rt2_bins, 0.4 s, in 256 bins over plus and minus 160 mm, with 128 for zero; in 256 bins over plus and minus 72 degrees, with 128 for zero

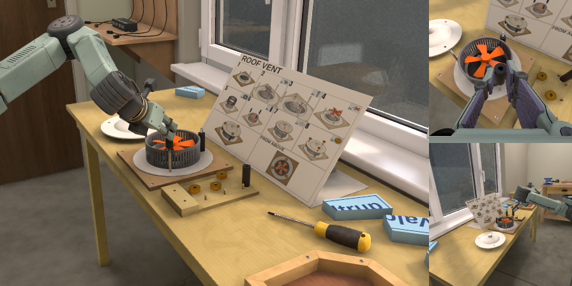R 687 -115 145, 66 43 -61, 55 -84 0, 18. Base. Camera 264 -1075 568, 47 79 -40, 86 -50 1

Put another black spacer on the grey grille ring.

0 129 128 122 128 128 128 237 128 128 128
